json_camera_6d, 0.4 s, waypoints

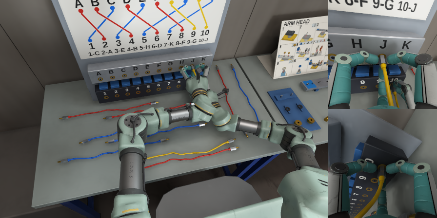R 170 -125 1038, -35 -74 57, -11 64 76, 22, tips 0 -22 132, 15 8 131, -15 9 132. L 127 -182 920, -9 -79 61, 82 -40 -40, 21, tips 0 19 131, 15 -9 132, -16 -9 132. Base. Camera 1698, 3 -57 -82
{"right": {"position": [0.170, -0.125, 1.038], "rotation": [0.929, -0.206, 0.309, -0.110, 0.640, 0.760], "gripper": 0.022, "thumb": [0.000, -0.022, 0.132], "index": [0.015, 0.008, 0.131], "middle": [-0.015, 0.009, 0.132]}, "left": {"position": [0.127, -0.182, 0.920], "rotation": [-0.559, -0.470, -0.683, 0.825, -0.400, -0.400], "gripper": 0.021, "thumb": [0.000, 0.019, 0.131], "index": [0.015, -0.009, 0.132], "middle": [-0.016, -0.009, 0.132]}, "base": [0.000, 0.000, 0.000]}

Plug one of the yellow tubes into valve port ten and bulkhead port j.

{"right": {"position": [0.197, -0.097, 1.020], "rotation": [0.928, -0.202, 0.312, -0.111, 0.649, 0.752], "gripper": 0.042, "thumb": [0.000, -0.029, 0.133], "index": [0.025, 0.014, 0.132], "middle": [-0.025, 0.014, 0.133]}, "left": {"position": [0.124, -0.157, 0.885], "rotation": [-0.559, -0.473, -0.681, 0.825, -0.401, -0.398], "gripper": 0.042, "thumb": [0.000, 0.029, 0.133], "index": [0.025, -0.014, 0.132], "middle": [-0.025, -0.015, 0.133]}, "base": [0.000, 0.000, 0.000]}
